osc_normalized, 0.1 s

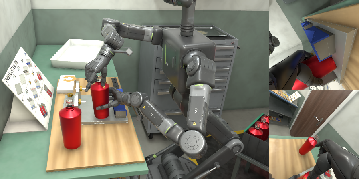R 473 151 226, 15 14 -98, 71 67 20, 72, tips 5 -13 122, 15 106 124, 6 44 74, -10 40 66, -22 39 59. L 451 74 98, 94 -13 -30, 14 99 4, 69, tips 16 -4 125, 21 -90 128, 4 -86 126, -13 -88 122, -27 -102 104. Base. Camera 554 1194 762, -21 -86 -46, -98 21 5

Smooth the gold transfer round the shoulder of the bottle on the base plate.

[0.000, 0.000, 0.000, 0.000, 0.000, 0.000, -0.51, 0.000, 0.000, 0.000, 0.000, 0.000, 0.000, 0.000, 0.000, 0.000, 0.000, 0.000, 0.000, 0.000, 0.000, 0.000, 0.000, 0.000, 0.000, 0.000, 0.000, 0.000, -0.14, 0.000, 0.000, 0.000, 0.000, 0.000, 0.000, 0.000, 0.000, 0.000, 0.001, 0.010, 0.000, 0.000, 0.000, 0.000, 0.000, 0.000, 0.000]
